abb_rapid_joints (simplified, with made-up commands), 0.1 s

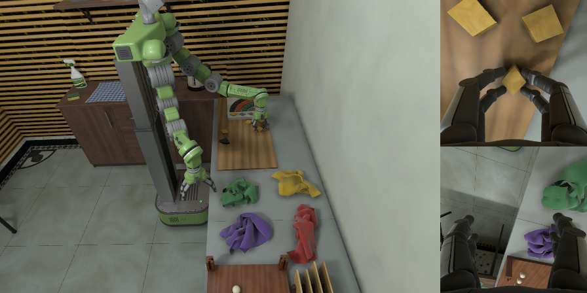R joints 68 -3 57 62 112 157 27, 244 -607 179, 0 0 -100, 96 28 0, 126, tips 18 -74 147, 18 74 147, -18 74 147, -18 -74 147. L joints -19 37 6 44 147 105 -6, 599 15 31, 0 0 -100, 99 14 0, 25, tips 19 20 147, 18 -21 147, -18 -20 147, -18 20 146. Torso joints 799. Base. Camera 403 -1346 1129, -4 74 -68, 100 0 -6
T_ROB_R: MoveAbsJ [68.5,-3.3,57.4,62.3,112.4,157.0,27.3], v10, fine, tool0;
T_ROB_R: g_MoveTo 126.1;
T_ROB_R: Set_thumb [18.4,-73.9,146.7];
T_ROB_R: Set_index [18.4,73.7,146.7];
T_ROB_R: Set_middle [-18.4,73.7,146.7];
T_ROB_R: Set_ring [-18.4,-73.7,146.7];
T_ROB_L: MoveAbsJ [-19.3,37.4,5.9,44.0,146.6,105.3,-5.7], v10, fine, tool0;
T_ROB_L: g_MoveTo 24.8;
T_ROB_L: Set_thumb [18.8,20.2,147.1];
T_ROB_L: Set_index [18.4,-20.6,146.8];
T_ROB_L: Set_middle [-18.4,-20.0,146.7];
T_ROB_L: Set_ring [-18.4,20.3,146.4];
Set_torso [799.3];
Set_base [0.0,0.0,0.0];

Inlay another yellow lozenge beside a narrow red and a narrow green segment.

T_ROB_R: Set_index [18.4,73.6,146.7];
T_ROB_R: Set_middle [-18.4,73.6,146.7];
T_ROB_R: Set_ring [-18.4,-73.6,146.7];
T_ROB_L: MoveAbsJ [-19.3,37.3,6.0,44.2,146.6,105.3,-5.7], v10, fine, tool0;
T_ROB_L: g_MoveTo 19.7;
T_ROB_L: Set_thumb [18.8,16.2,146.1];
T_ROB_L: Set_index [18.4,-17.6,146.8];
T_ROB_L: Set_middle [-18.4,-17.0,146.7];
T_ROB_L: Set_ring [-18.4,18.3,146.4];
